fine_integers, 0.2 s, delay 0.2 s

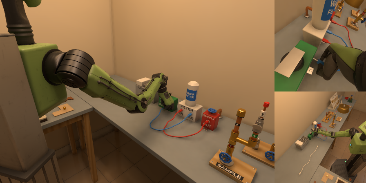R 581 -446 37, 34 16 -93, -51 -80 -33, 2, tips 17 34 106, 18 58 108, 7 46 62, -10 43 55. Base. Camera -377 -498 567, 89 24 -40, 26 -97 0
58079,-44572,3750,-27211,8468,-4142,250,1734,3414,10583,1839,5771,10837,658,4556,6245,-996,4328,5518,0,0,0

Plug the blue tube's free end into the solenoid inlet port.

58112,-44589,3711,-27180,8436,-4187,0,2016,4875,9774,2154,4245,9884,659,4557,6303,-998,4332,5511,15,0,1
